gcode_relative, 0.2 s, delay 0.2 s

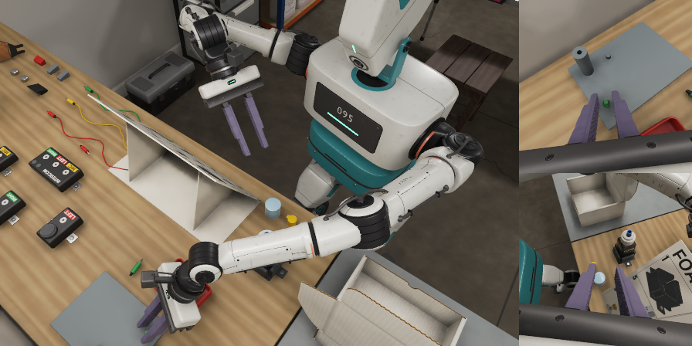R 369 -71 243, 8 64 -76, 97 -24 -10, 34. L 770 42 37, 59 -17 -79, -27 -96 0, 24. Base. Camera 733 377 919, -39 -45 -80, -76 65 0

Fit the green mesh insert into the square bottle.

T2 G91 G1 X-0.3 Y-0.3 Z-0.6 A0.0 B0.0 C0.0 S0.0
